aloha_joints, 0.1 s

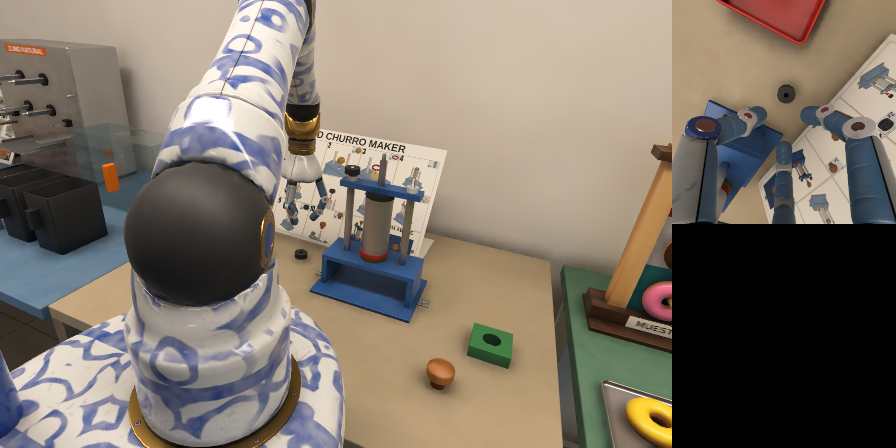R joints -19 53 2 74 -2 54 22, 592 193 118, -2 -1 -100, 100 -1 -2, 40, tips 0 -28 147, 24 14 147, -24 14 147. Torso joints 579. Base. Camera -162 -204 511, 83 34 -44, 40 -91 5
[-0.325, 0.917, 0.040, 1.298, -0.041, 0.945, 0.386, 0.28, 0.000, -0.028, 0.147, 0.024, 0.014, 0.147, -0.024, 0.014, 0.147, 0.579, 0.000, 0.000, 0.000]

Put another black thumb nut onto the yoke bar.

[-0.328, 0.987, 0.034, 1.310, -0.044, 0.852, 0.390, 0.28, 0.000, -0.027, 0.146, 0.024, 0.013, 0.147, -0.024, 0.015, 0.147, 0.579, 0.000, 0.000, 0.000]
